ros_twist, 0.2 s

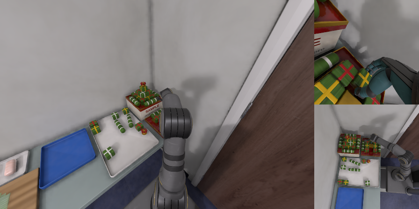R 384 -352 49, -1 12 -99, 1 -99 -12, 46, tips 13 10 105, 17 69 105, 4 69 105. Base. Camera 7 103 560, 62 -51 -59, -64 -77 0

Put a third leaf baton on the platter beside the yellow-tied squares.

twist: {linear: {x: -0.001, y: 0.017, z: 0.003}, angular: {x: 0.56, y: 0.00, z: -0.01}}
gripper: {position: 0.046}
thumb: {thumb_x: 0.000, thumb_y: 0.000, thumb_z: 0.000}
index: {index_x: 0.000, index_y: 0.000, index_z: 0.000}
middle: {middle_x: 0.000, middle_y: 0.000, middle_z: 0.000}
cmd_vel: {linear: {x: 0.000, y: 0.000}, angular: {z: 0.00}}
